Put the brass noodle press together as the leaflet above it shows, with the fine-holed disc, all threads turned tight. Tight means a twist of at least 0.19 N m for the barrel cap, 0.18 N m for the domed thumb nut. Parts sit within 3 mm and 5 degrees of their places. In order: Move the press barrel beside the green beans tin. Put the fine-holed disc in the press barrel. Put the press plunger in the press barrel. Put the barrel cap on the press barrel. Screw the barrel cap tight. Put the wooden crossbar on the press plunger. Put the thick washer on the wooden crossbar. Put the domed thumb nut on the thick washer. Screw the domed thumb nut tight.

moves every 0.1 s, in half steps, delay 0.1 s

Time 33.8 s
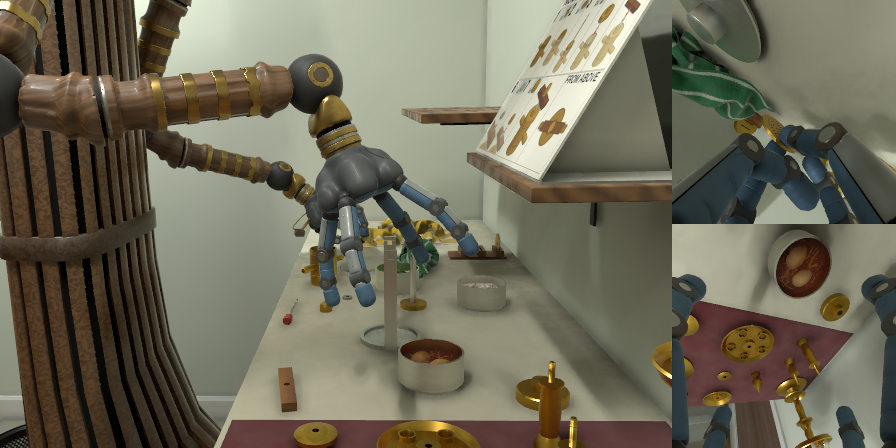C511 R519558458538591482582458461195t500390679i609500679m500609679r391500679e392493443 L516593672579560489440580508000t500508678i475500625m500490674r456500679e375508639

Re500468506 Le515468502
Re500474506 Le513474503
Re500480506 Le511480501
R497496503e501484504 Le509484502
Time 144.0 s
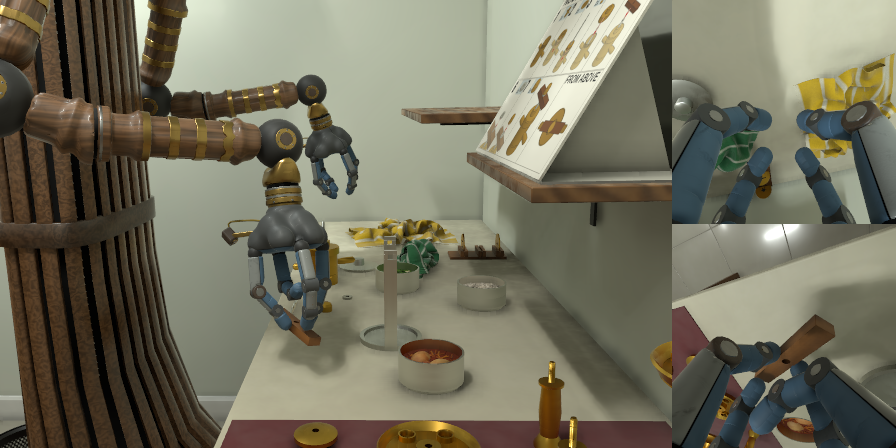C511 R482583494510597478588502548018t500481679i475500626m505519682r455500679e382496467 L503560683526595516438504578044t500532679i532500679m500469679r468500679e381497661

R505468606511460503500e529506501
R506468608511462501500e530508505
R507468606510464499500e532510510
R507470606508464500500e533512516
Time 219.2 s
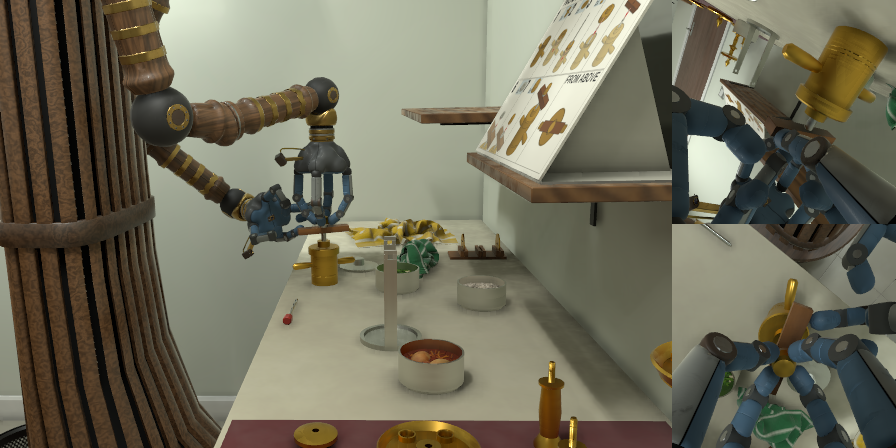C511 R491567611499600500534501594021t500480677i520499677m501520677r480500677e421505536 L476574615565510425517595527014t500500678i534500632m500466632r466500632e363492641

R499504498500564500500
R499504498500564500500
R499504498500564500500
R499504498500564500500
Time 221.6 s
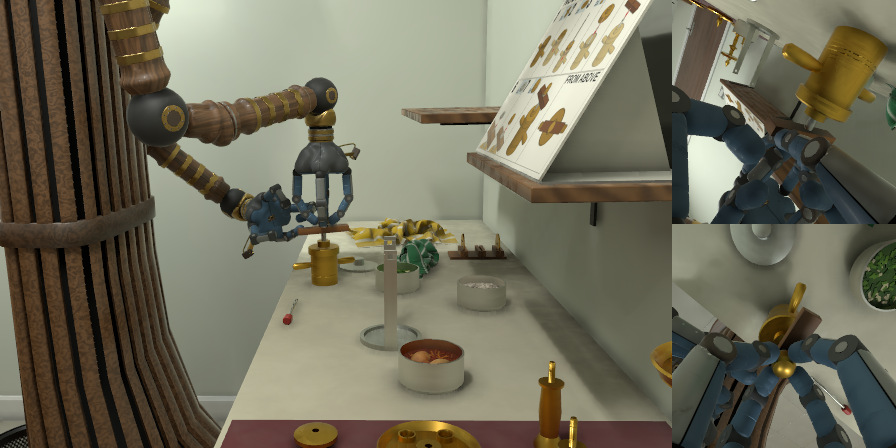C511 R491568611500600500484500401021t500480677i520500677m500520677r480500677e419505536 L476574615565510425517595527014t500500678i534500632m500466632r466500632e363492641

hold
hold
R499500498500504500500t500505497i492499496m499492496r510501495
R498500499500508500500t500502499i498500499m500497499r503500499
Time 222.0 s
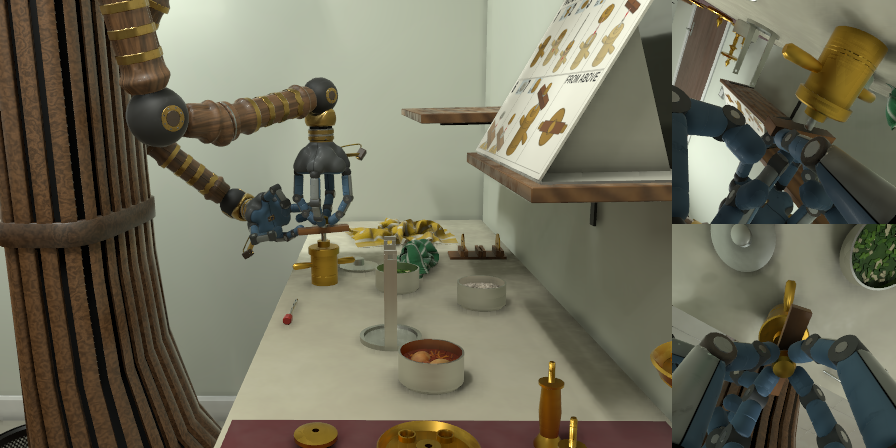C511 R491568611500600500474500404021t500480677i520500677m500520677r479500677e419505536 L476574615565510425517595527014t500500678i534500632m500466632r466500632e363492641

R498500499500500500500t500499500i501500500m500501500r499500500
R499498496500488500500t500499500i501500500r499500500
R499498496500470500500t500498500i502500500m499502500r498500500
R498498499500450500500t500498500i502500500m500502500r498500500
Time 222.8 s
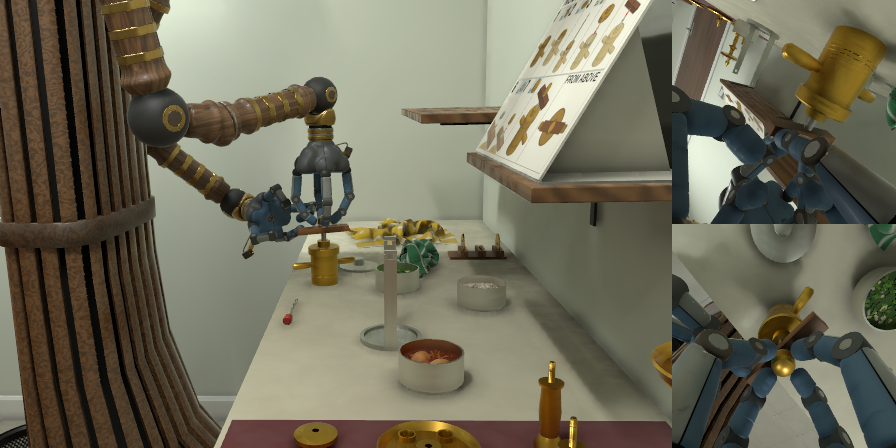C511 R491567611500600500534500406030t500475677i524500677m500525678r475499678e420505536 L476574615565510425517595527014t500500678i534500632m500466632r466500632e363492641

R499498498500406500500t500497501i503500501
R498498499500406500500
R498500499500406500500t500498501i502500501m500502501
R498500499500404500500r499500500
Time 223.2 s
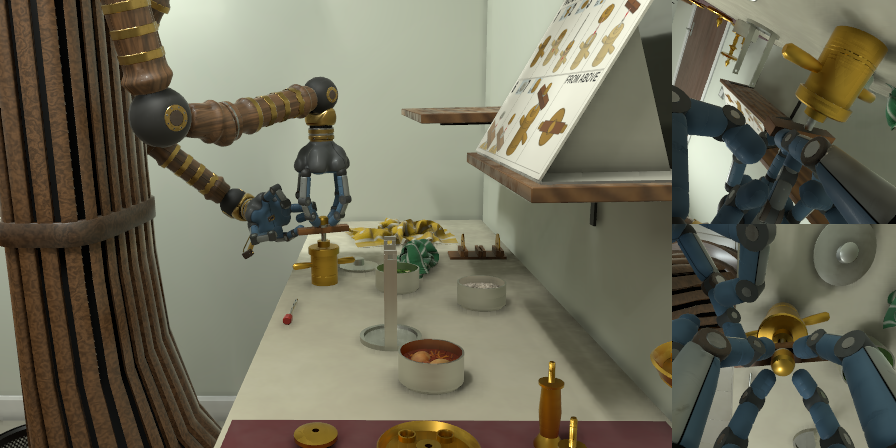C511 R491567611500600500588500452035t500473678i527500678m500527678r473500679e421505535 L476574615565510425517595527014t500500678i534500632m500466632r466500632e363492641

R499498498500404500500
R498498499501406502500
R498498499501406502500
R499500498500406500500
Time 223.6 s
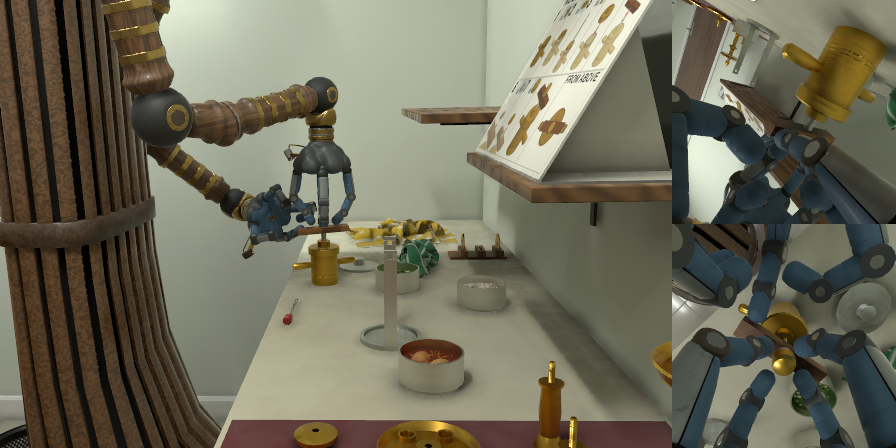C511 R491567611499600500597501523037t500472679i528500679m500528679r472500679e422505534 L476574615565510425517595527014t500500678i534500632m500466632r466500632e363492641

R499500498500406500500
R498498499500406500500
R498498499500406500500e497500503
R498500499500406500500
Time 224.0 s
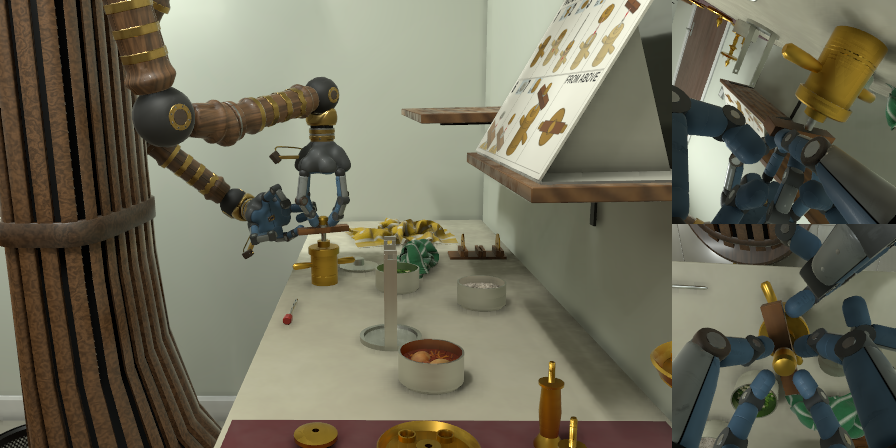C511 R491567611499600500558501582037t500472679i528500679m500528679r472500679e422505534 L476574615565510425517595527014t500500678i534500632m500466632r466500632e363492641

R498500499500406500500
R499498498500406500500
R499498498500406500500
R498498499502406499500
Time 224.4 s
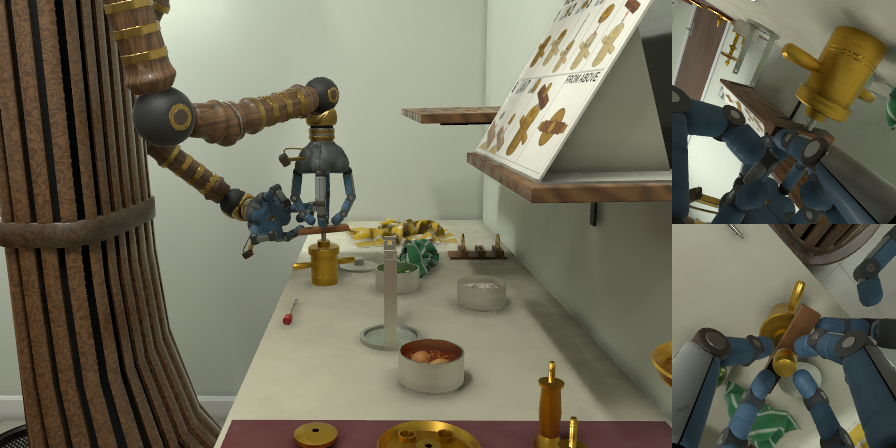C511 R491567611499600499489501599037t500472679i528500679m500528679r472500679e423505534 L476574615565510425517595527014t500500678i534500632m500466632r466500632e363492641

R498500499502406499500
R498500499500406500500
R498498499500406500500
R499498498500406500500
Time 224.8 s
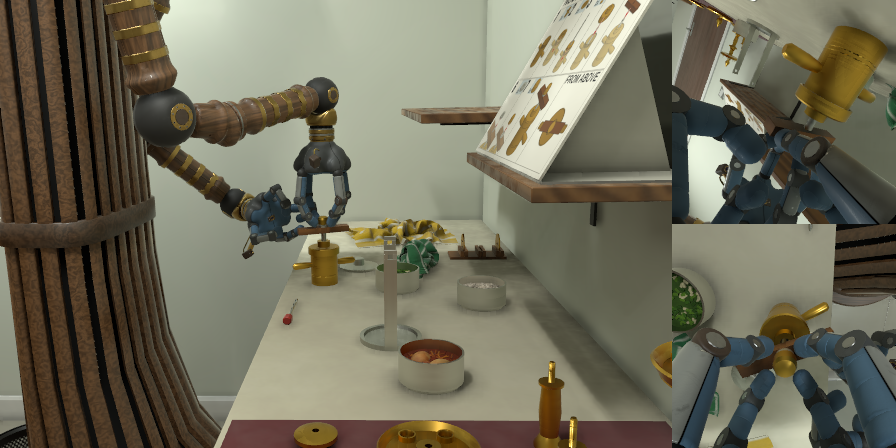C511 R491567611499600499426500567037t500472679i528500679m500528679r472500679e423505533 L476574615565510425517595527014t500500678i534500632m500466632r466500632e363492641

R498498499500406500500
R498498499502406499500
R498500499502406499500
R497500497499406498500
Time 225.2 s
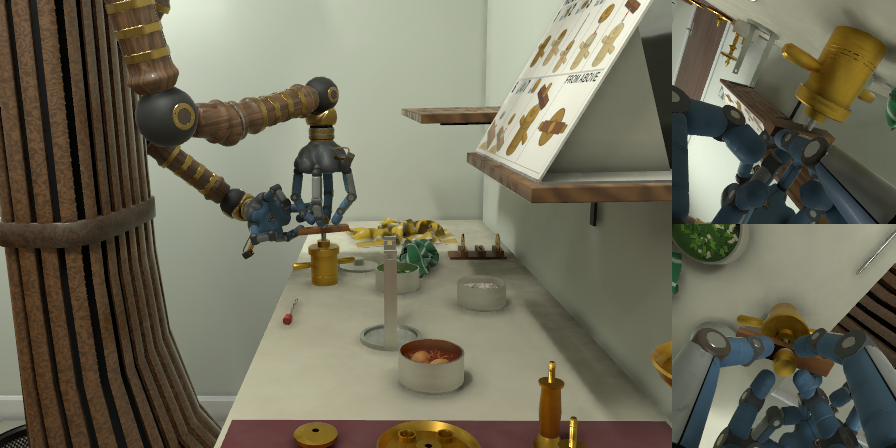C511 R491567611500600500400500501037t500472679i528500679m500528679r472500679e424505532 L476574615565510425517595527014t500500678i534500632m500466632r466500632e363492641

R498498499499424498500
R499498498500462500500
hold
hold
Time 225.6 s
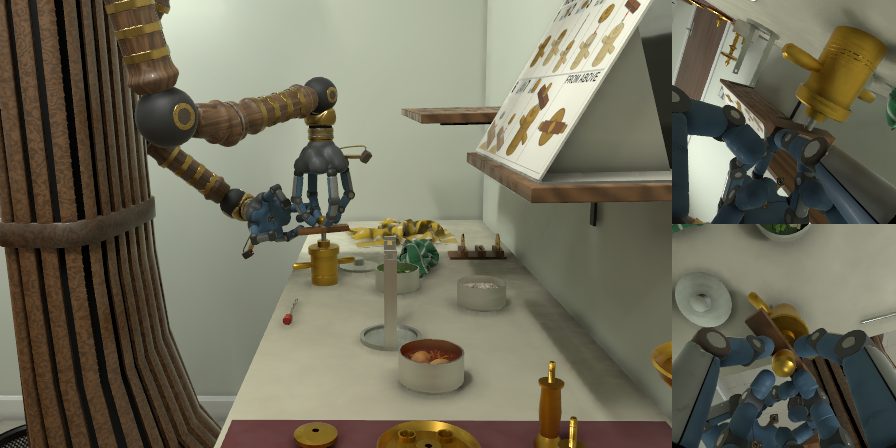C511 R491567611500600499409500458037t500472679i528500679m500528679r472500679e424505532 L476574615565510425517595527014t500500678i534500632m500466632r466500632e363492641

R498498499500500500500t500502500i498500500m500497500r502500500
R498498499500496500500t500508500i492500500m500492500r507500500
R498500499502492499500t500512500i488500500m500488500r511500500
R498500499502498499500t500503499i495500498m500495498r504500499
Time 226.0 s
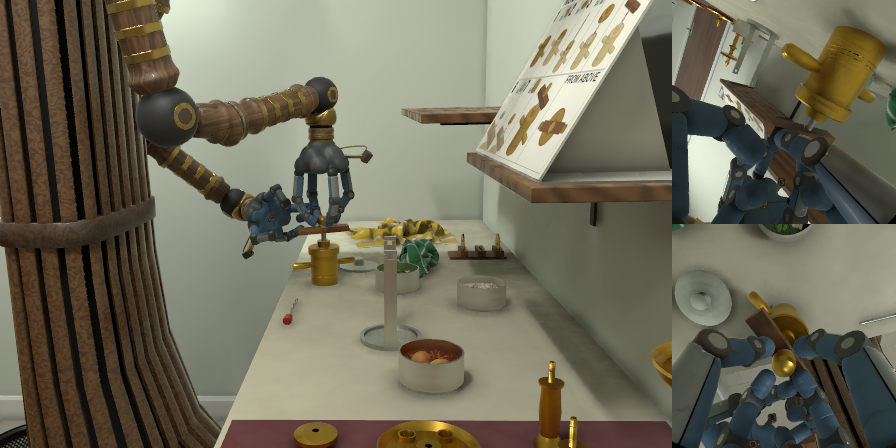C511 R491567611500600499410500456028t500476679i524500679m500524679r476500679e424505532 L476574615565510425517595527014t500500678i534500632m500466632r466500632e363492641

R498498499500508500500t500505497i491500495m500490495r509500496
R499500498500528500500t500509493i487500491m500484490r514500491
R499502498500548500500t500510494i486500492
R498502499500560500500i487501493
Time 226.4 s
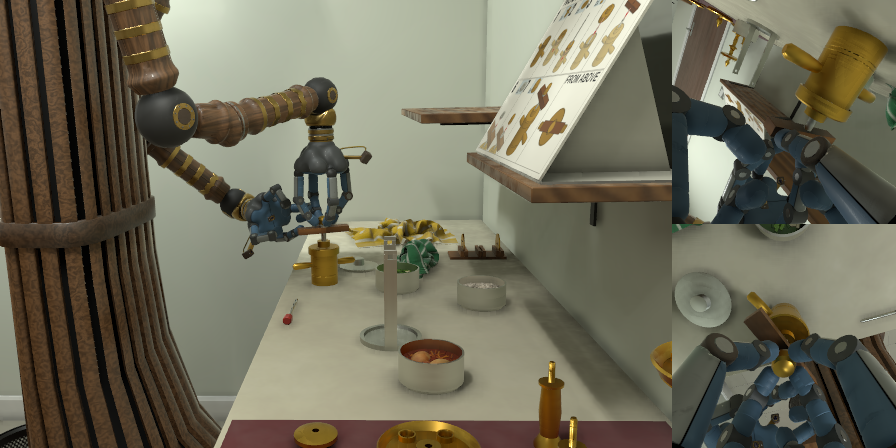C511 R491568611500600500405500469021t500480678i520499677m501521678r480501678e424505532 L476574615565510425517595527014t500500678i534500632m500466632r466500632e363492641

R498502499499564498500r513498493
R499504498499564498500
R499506498500564500500m498485492
R499506498500564500500i488502494
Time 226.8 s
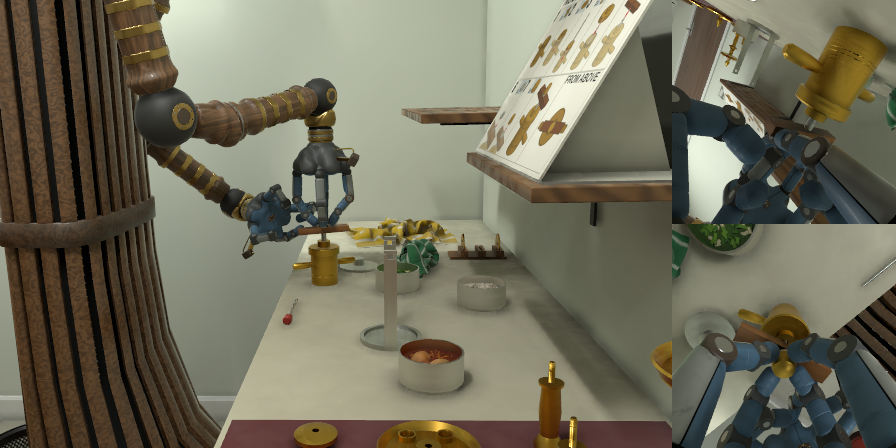C511 R491568611501600499401501517021t500480677i520499677m501520678r480501677e424505532 L476574615565510425517595527014t500500678i534500632m500466632r466500632e363492641

R499504496500564500500
R499504496500566500500
R498504499500566500500
R498504499500564500500
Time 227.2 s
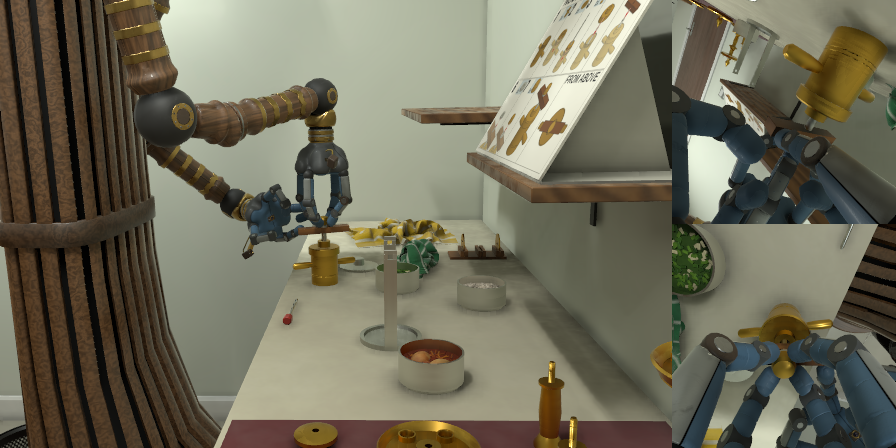C511 R491568611500600499422501562021t500480677i520499677m500520678r480501677e424505533 L476574615565510425517595527014t500500678i534500632m500466632r466500632e363492641

R499504496500564500500
R499504496500564500500
R499504498501564502500
R498504499501566502500i488503494r513497493
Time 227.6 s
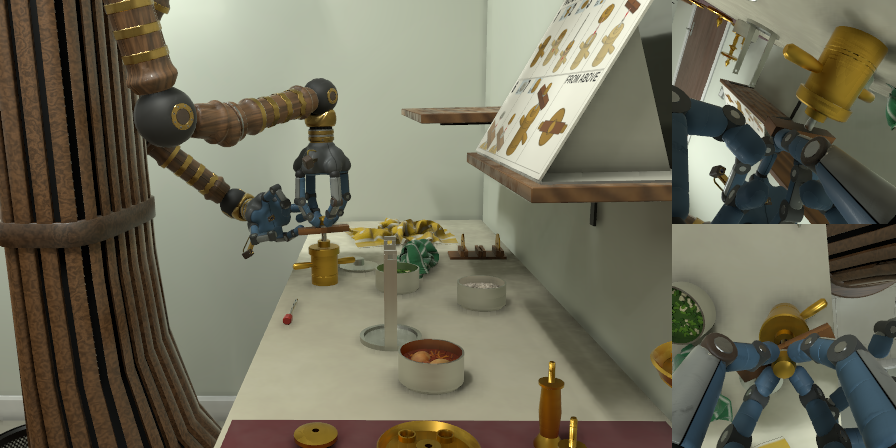C511 R491568611500600499461501592021t500480677i520499677m500520678r480501677e424505533 L476574615565510425517595527014t500500678i534500632m500466632r466500632e363492641

R497504497500566500500
R499506496500564500500
R499506496500564500500
R497504497500564500500
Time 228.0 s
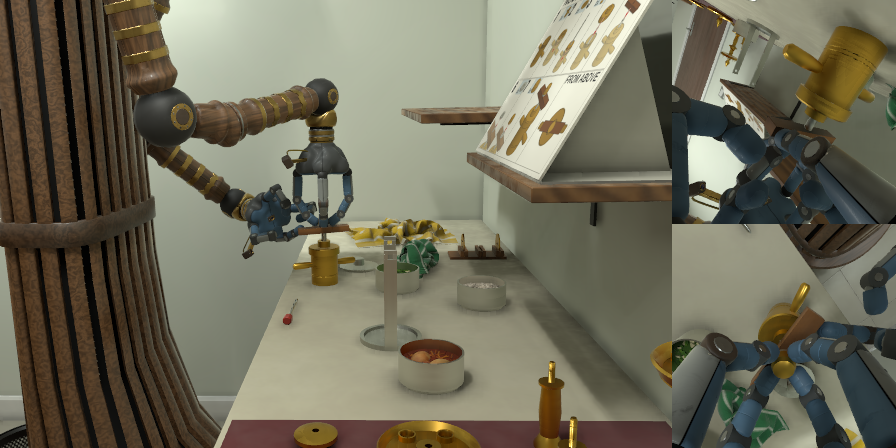C511 R491568611499600500510500600021t500480677i520499677m500520678r480500677e423505533 L476574615565510425517595527014t500500678i534500632m500466632r466500632e363492641

R498504499500564500500
R499504498500566500500
R499504496500566500500
R499506496500564500500
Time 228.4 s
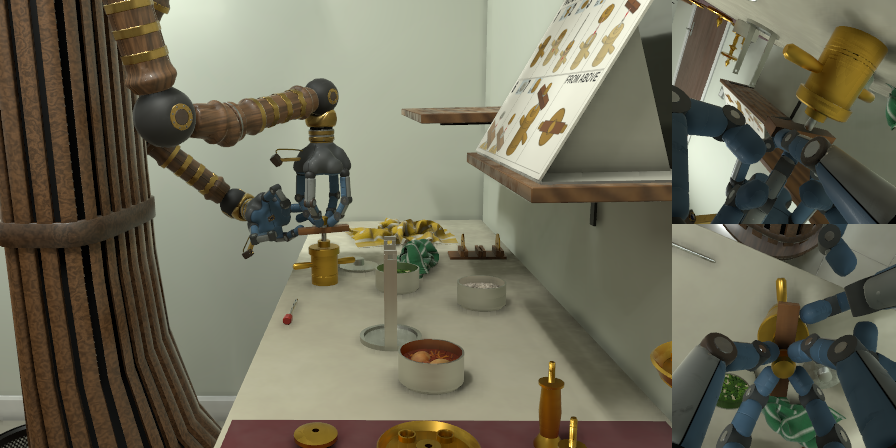C511 R491568611500600500556500583021t500479677i520499677m500520678r480500677e423505533 L476574615565510425517595527014t500500678i534500632m500466632r466500632e363492641

R497504497500564500500
R497504497500564500500
R497504497500564500500
R499504496500566500500
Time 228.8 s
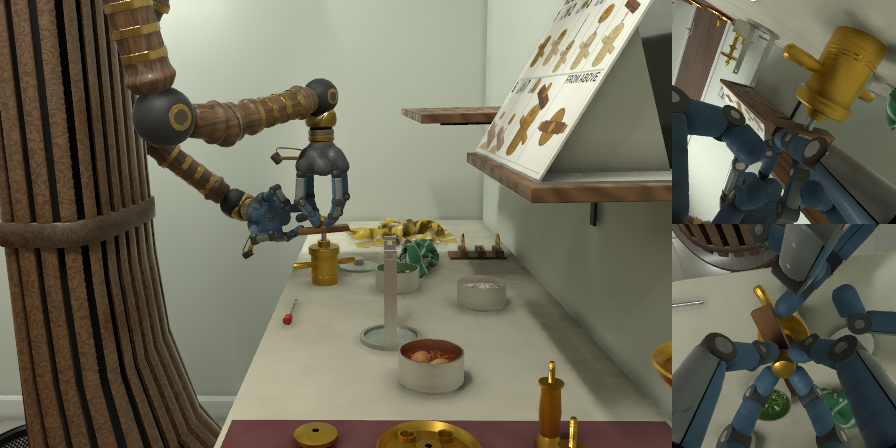C511 R491568611500600500589500546021t500479677i520499677m500520678r480500677e422505533 L476574615565510425517595527014t500500678i534500632m500466632r466500632e363492641

R499506496500566500500
R498504499500564500500
R497504497500564500500
R497504497500564500500
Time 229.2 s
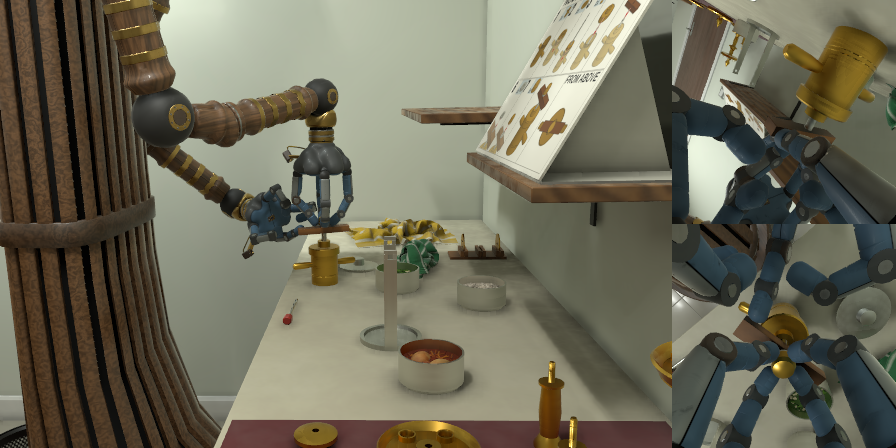C511 R491568611500600500600500498021t500479677i520499677m500520678r480500677e422505534 L476574615565510425517595527014t500500678i534500632m500466632r466500632e363492641

R497504497500564500500
R499504496500566500500
R497504497500566500500
R498504499500564500500
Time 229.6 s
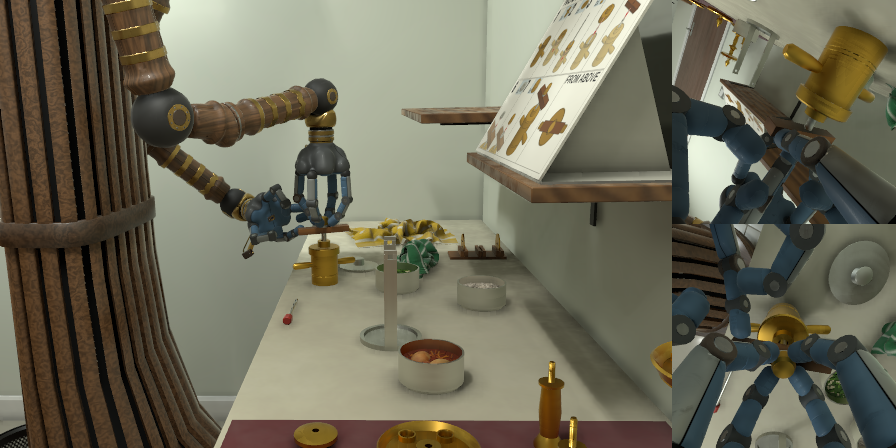C511 R491568611500600500587500450021t500479677i520499677m500520678r480500677e422505534 L476574615565510425517595527014t500500678i534500632m500466632r466500632e363492641

R498506499500564500500
R497504497500564500500
R497504497500564500500
R497506497500566500500
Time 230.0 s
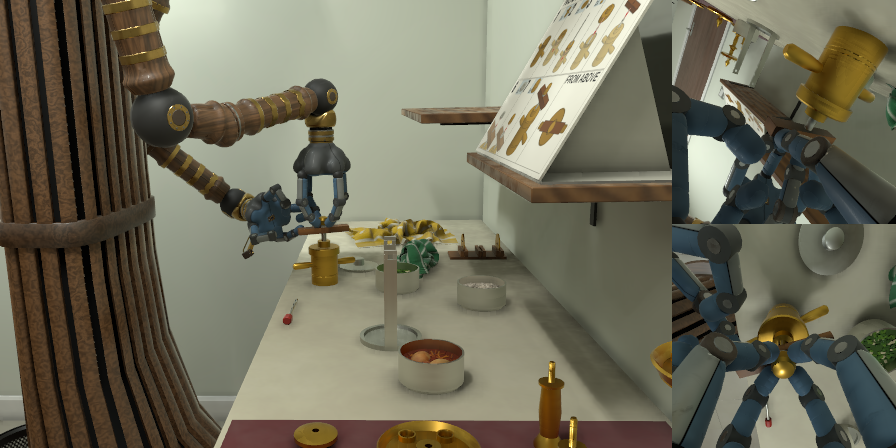C511 R491568611500600500553500415021t500480677i519500677m500520678r480500677e421505534 L476574615565510425517595527014t500500678i534500632m500466632r466500632e363492641

R498504499500566500500
R497504497500564500500
R499504496500564500500
R499504498500564500500
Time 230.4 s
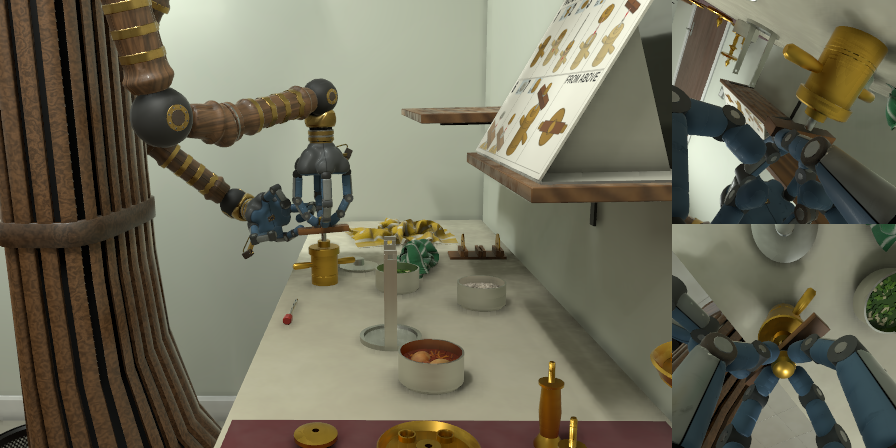C511 R491568611500600500506500400021t500480677i519500677m500520678r480500677e421505534 L476574615565510425517595527014t500500678i534500632m500466632r466500632e363492641

R498506499500554500500i489503495
R497504497500530500500
hold
hold
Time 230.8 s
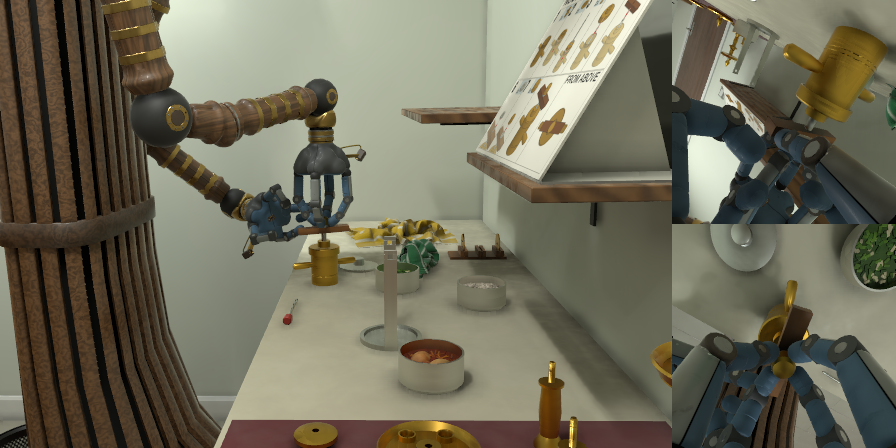C511 R491568611500600500474500404021t500480677i519500678m500520678r480500677e421505534 L476574615565510425517595527014t500500678i534500632m500466632r466500632e363492641

R498500499500504500500t500508497i491502496m500488494r512498494
R498500499500508500500t500503499i496501499m500495498r505499498
R498498499500500500500t500500499i500500499m500501500r499500500
R498496499500488500500t500499500i501500500r499500500
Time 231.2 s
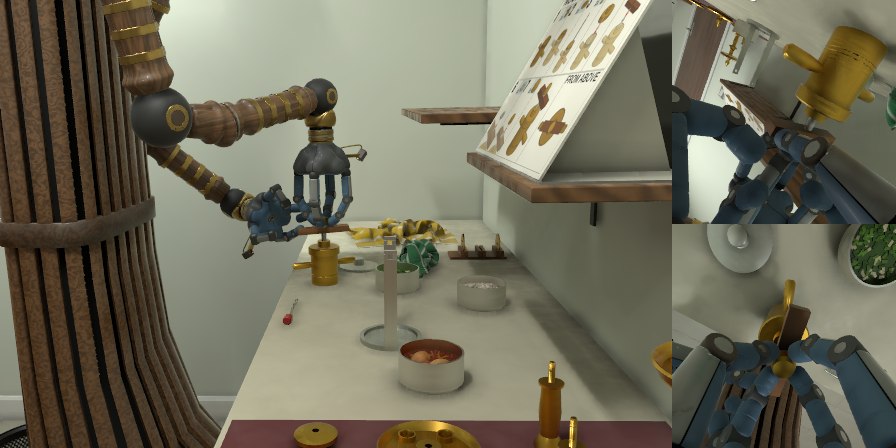C511 R491568611500600500470500404022t500479678i520500678m500521678r479500678e421505535 L476574615565510425517595527014t500500678i534500632m500466632r466500632e363492641

R498498499500468500500t500498499i502500499m500501499r499500499
R498498499500448500500t500498500i502500500m500502500r498500500
R499498498500428500500t500496500i503500500m500503500r497500500
R499498498502412499500t500498500i503500500m500503500r497500500
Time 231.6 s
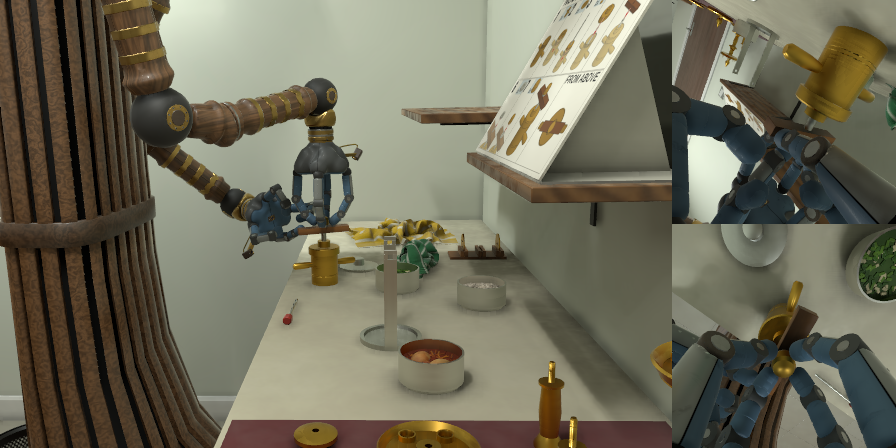C511 R491568611500600500500500400027t500476678i522500678m500523678r477500678e421505534 L476574615565510425517595527014t500500678i534500632m500466632r466500632e363492641

R498498499502406499500i503500500m500503500
R497498497500406500500t500499500i503500500m500503500r498500500
R499498498500406500500t500498501i503500501r498500501
R498500501500406500500r498500501
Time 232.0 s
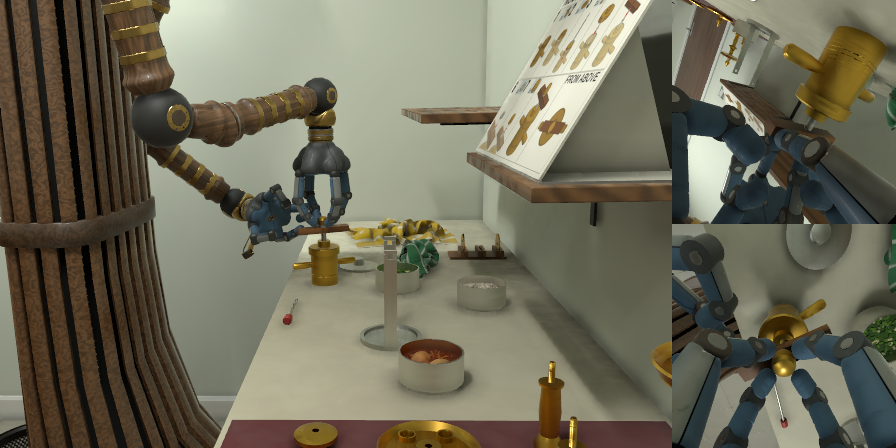C511 R491568611500600501566500425033t500474678i526500678m500526678r474500678e422505533 L476574615565510425517595527014t500500678i534500632m500466632r466500632e363492641

R499500498500406500500t500498501i502500501m500501501
R498498499500406500500
R499498498500406500500r499500500
R498498499500406500500
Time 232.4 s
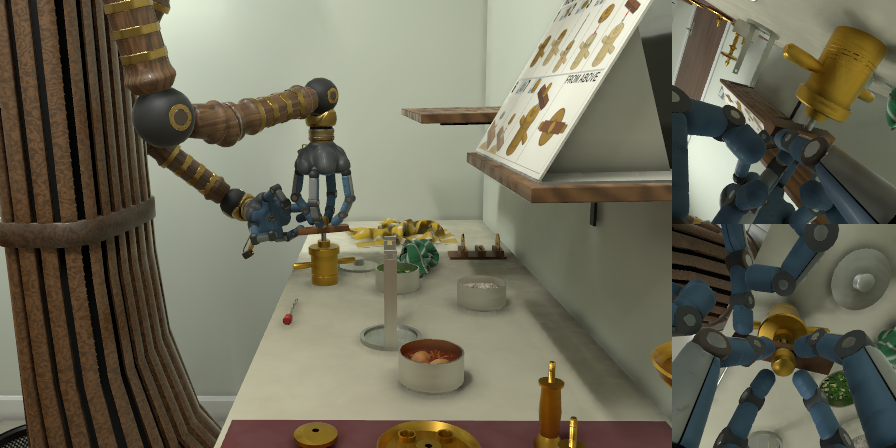C511 R491568611500600501599500487036t500472679i528500679m500528679r473500679e423505533 L476574615565510425517595527014t500500678i534500632m500466632r466500632e363492641

R498500499500406500500
R498500499500406500500
R499498498500406500500
R499498498500406500500
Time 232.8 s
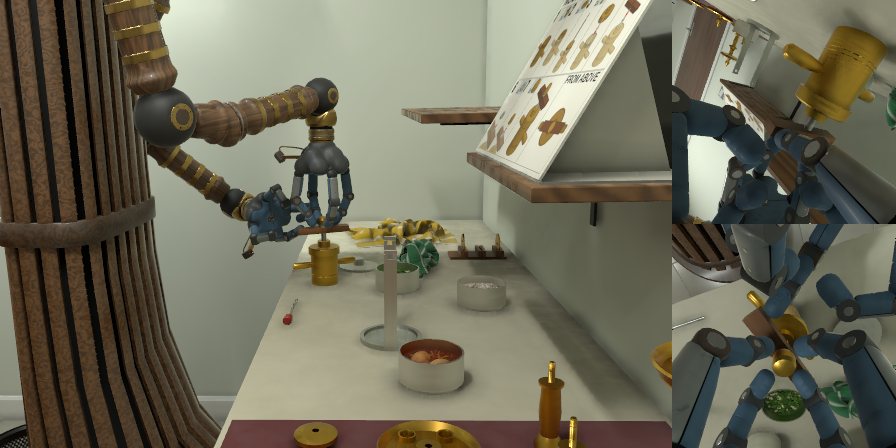C511 R491568611499600500583500556036t500472679i528500679m500528679r472500678e424505533 L476574615565510425517595527014t500500678i534500632m500466632r466500632e363492641

R498500499500406500500
R498500499500406500500
R498498499500406500500
R498498499500406500500
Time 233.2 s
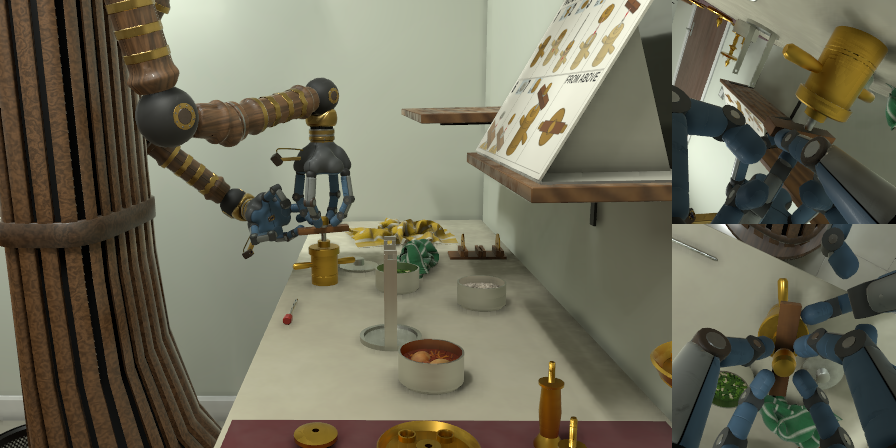C511 R491568611499600500525500597036t500472679i528500679m500528679r472500678e425505532 L476574615565510425517595527014t500500678i534500632m500466632r466500632e363492641

R497500497500406500500
R498500499500406500500
R499498498500406500500e497500503
R498498499500404500500
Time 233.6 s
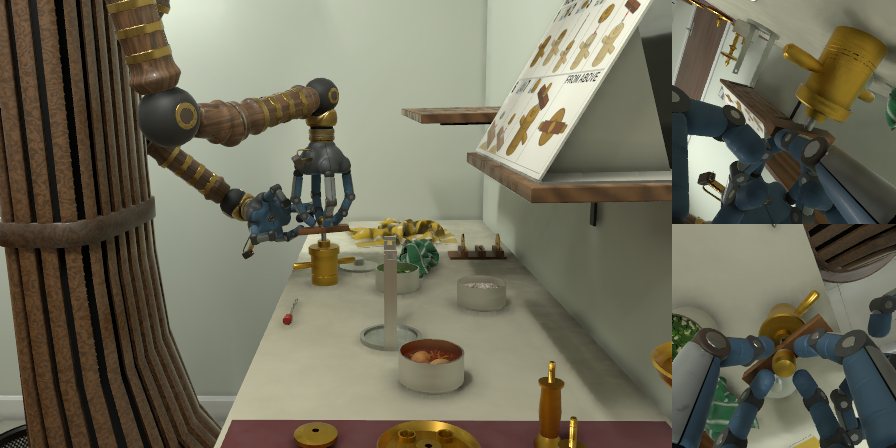C511 R491568611499600499455500589036t500472679i528500679m500528679r472500678e425505532 L476574615565510425517595527014t500500678i534500632m500466632r466500632e363492641

R496500499500404500500
R499500498502406499500
R498498499502406499500
R497498497499406498500
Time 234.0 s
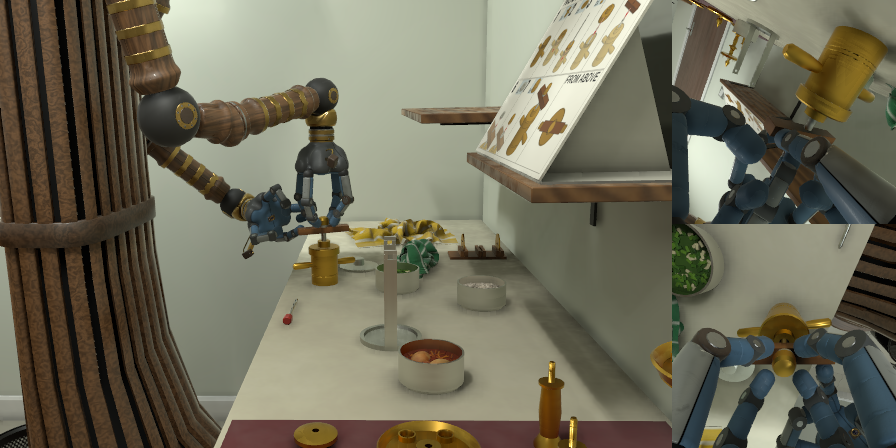C511 R491568611500600500407500536036t500472679i528500679m500528679r472500678e425505532 L476574615565510425517595527014t500500678i534500632m500466632r466500632e363492641

R497498497499406498500
R498498499500406500500
R499498498500424500500
R499500498500462500500
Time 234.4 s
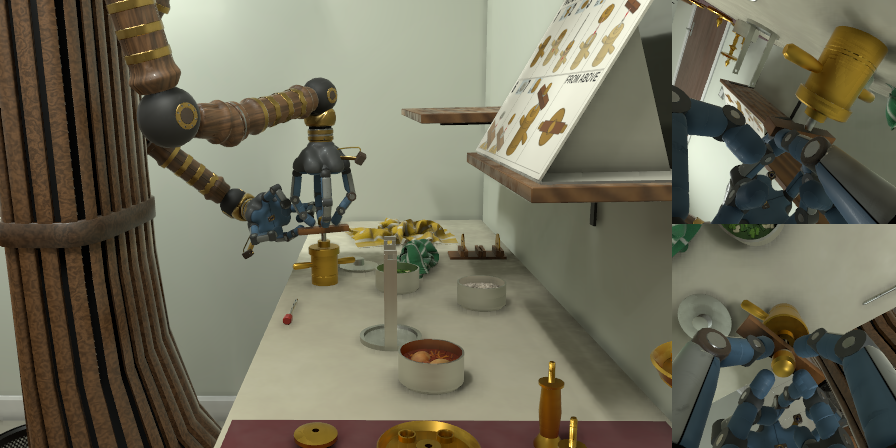C511 R491568611500600499406500467036t500472679i528500679m500528679r472500678e426505531 L476574615565510425517595527014t500500678i534500632m500466632r466500632e363492641

R498500499
hold
R498498499
R498498499502498499500t500505500i495500500m500494499r504500500
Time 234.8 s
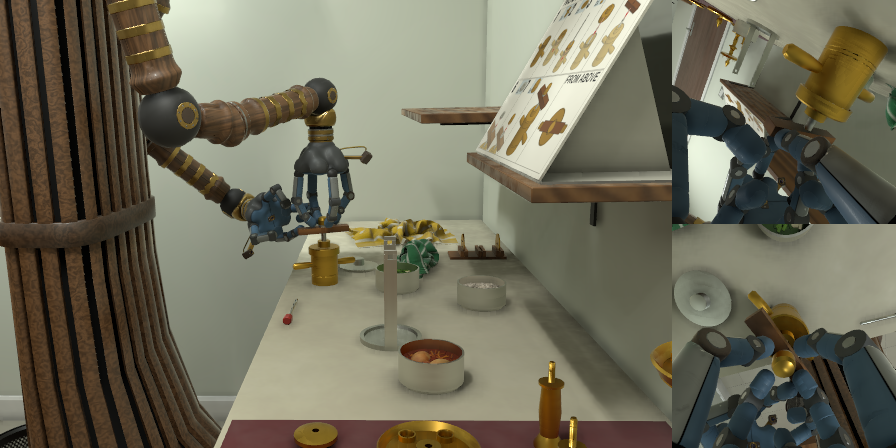C511 R491568611500600499409500458036t500472679i528500679m500528679r472500678e426505531 L476574615565510425517595527014t500500678i534500632m500466632r466500632e363492641

R498498499502494499500t500510500i490500500m500489499r510500500
R499498498500494500500t500511500i489500500m500489500r511500500
R499498498500502500500t500503499i495500498m500495498r504500498
R498500499500518500500t500505496i491500494m500490494r508500494
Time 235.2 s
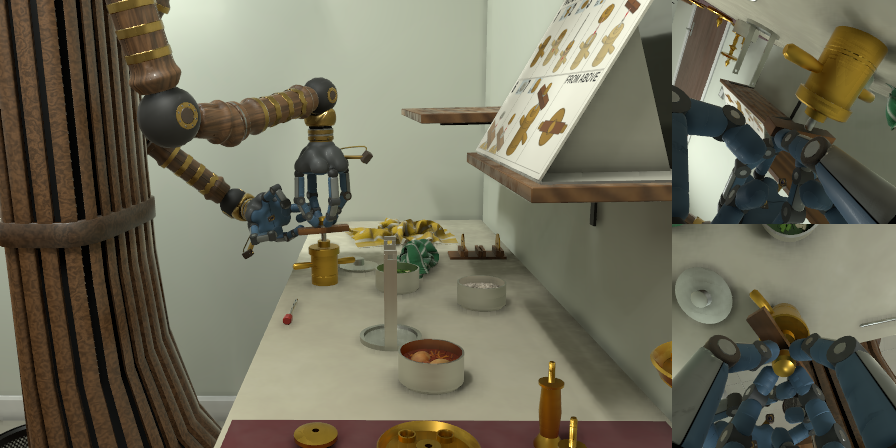C511 R491567611500600500410500456022t500480680i521500680m500521680r478500680e426505531 L476574615565510425517595527014t500500678i534500632m500466632r466500632e363492641

R498504499500538500500t500509493i485500490m500484489r514500490
R499504498500554500500t500510494m500485491r515500492
R499504498500562500500i487501493m500486492r513500493
R498504499500564500500
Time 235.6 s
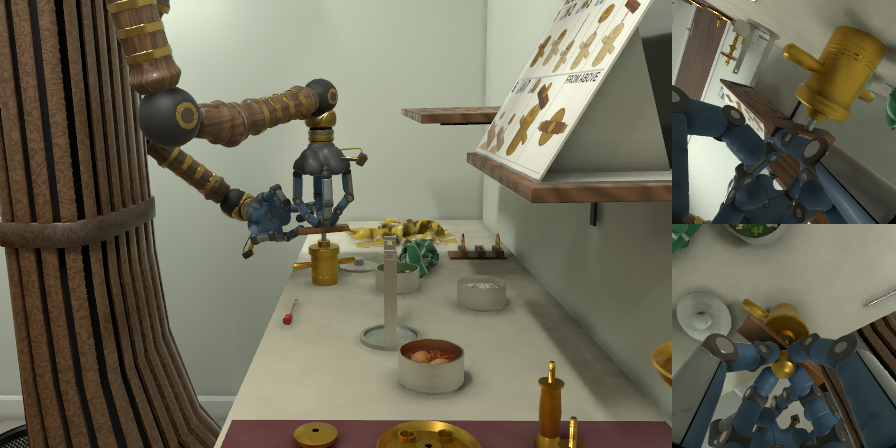C511 R491568611500600500400500492020t500480678i520499678m500520678r479500677e426505531 L476574615565510425517595527014t500500678i534500632m500466632r466500632e363492641

R498506499500564500500
R499504498500564500500
R499504498500564500500
R499504498500564500500
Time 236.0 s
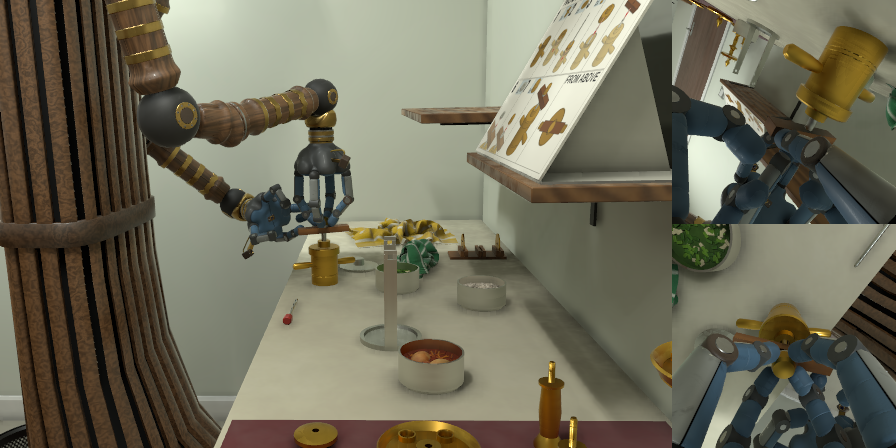C511 R491568611500600500408500540020t500480677i520499678m500520678r479500677e425505531 L476574615565510425517595527014t500500678i534500632m500466632r466500632e363492641

R498504499500562500500
R498504499500562500500
R499504496500564500500
R499504496500564500500
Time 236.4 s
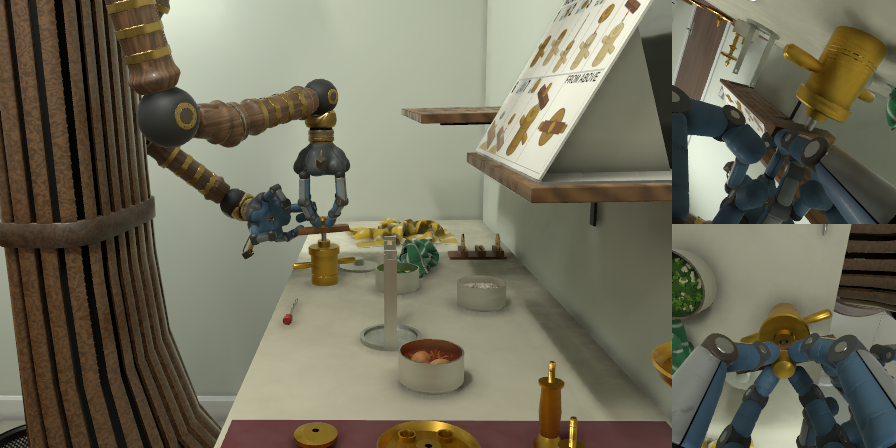C511 R491568611500600500438500578020t500480677i520499678m500520678r479500677e425505532 L476574615565510425517595527014t500500678i534500632m500466632r466500632e363492641

R498504499500564500500
R498504499500564500500i487502493r513499494
R499504498500564500500
R499504496500564500500
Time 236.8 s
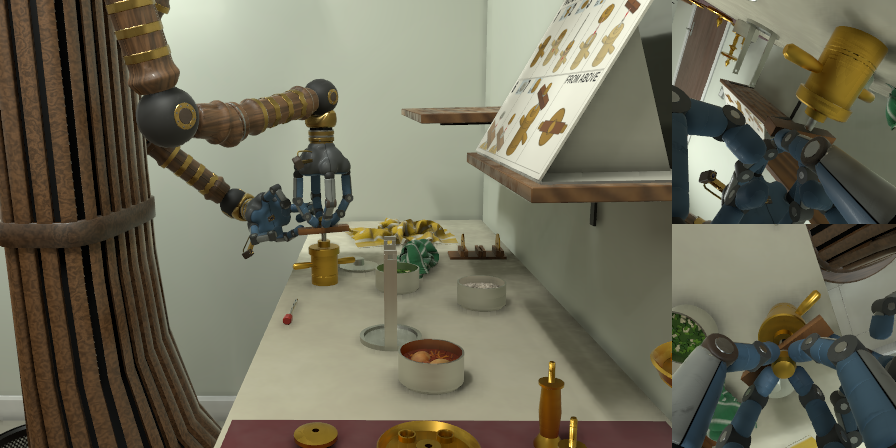C511 R491568611500600500482500598020t500480678i520500678m500520678r479500677e425505532 L476574615565510425517595527014t500500678i534500632m500466632r466500632e363492641

R497504497500564500500
R498504499500564500500
R499504498500562500500
R499504496500562500500
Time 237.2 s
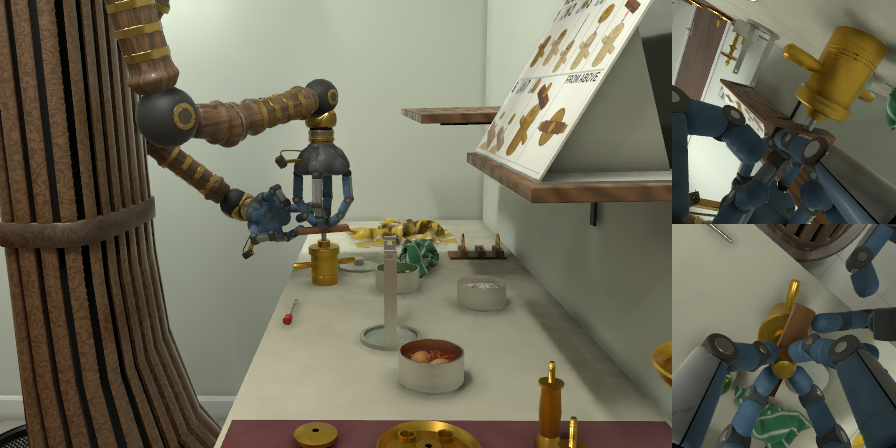C511 R491568611500600500530500595020t500480678i520500678m500520678r479500677e424505532 L476574615565510425517595527014t500500678i534500632m500466632r466500632e363492641

R499504496500564500500
R498504499500564500500
R498504499500564500500
R499504496500564500500
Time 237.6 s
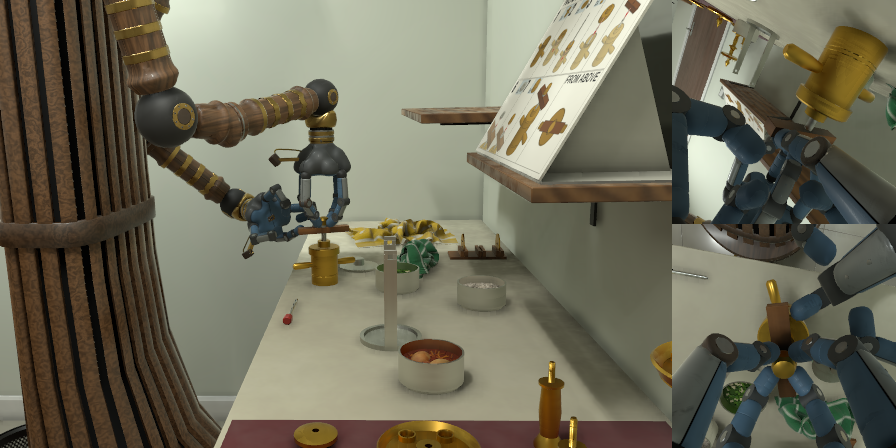C511 R491568611500600500571500570020t500480678i520500678m500520678r479500677e424505532 L476574615565510425517595527014t500500678i534500632m500466632r466500632e363492641

R499504496500564500500
R499504496500564500500
R498504499500546500500m499486493r512498494
R498504499500520500500
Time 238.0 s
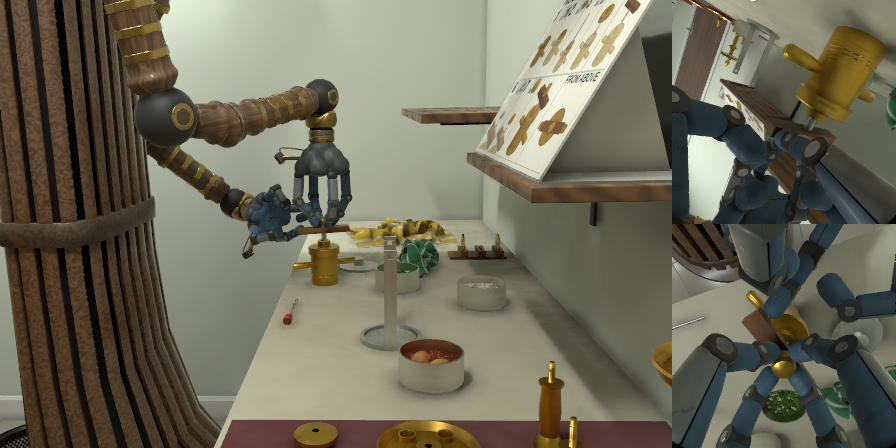C511 R491568611500600500594500533020t500480678i520500678m500520678r479500677e424505533 L476574615565510425517595527014t500500678i534500632m500466632r466500632e363492641

hold
R499504496
hold
R499504496500514500500
R497504497500534500500
